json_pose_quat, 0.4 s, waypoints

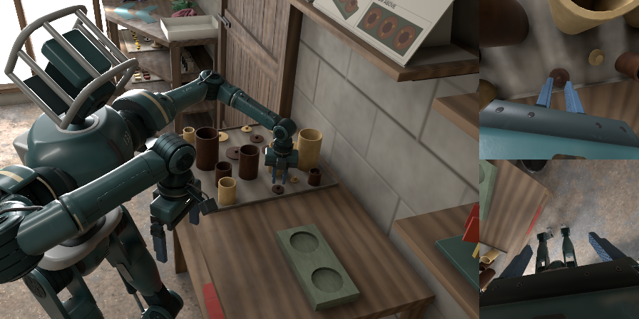R 397 -126 357, 0 0 -100, 0 -100 0, 110. L 379 519 55, 0 1 -100, 93 38 0, 24. Base. Camera 778 -664 1024, -35 74 -58, 89 45 4
{"right": {"position": [0.397, -0.126, 0.357], "rotation": [0.000, -1.000, 0.000, 0.000], "gripper": 0.110}, "left": {"position": [0.379, 0.519, 0.055], "rotation": [0.003, -0.557, -0.830, -0.001], "gripper": 0.024}, "base": [0.000, 0.000, 0.000]}

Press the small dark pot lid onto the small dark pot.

{"left": {"position": [0.380, 0.519, 0.044], "rotation": [0.007, -0.556, -0.831, 0.000]}}
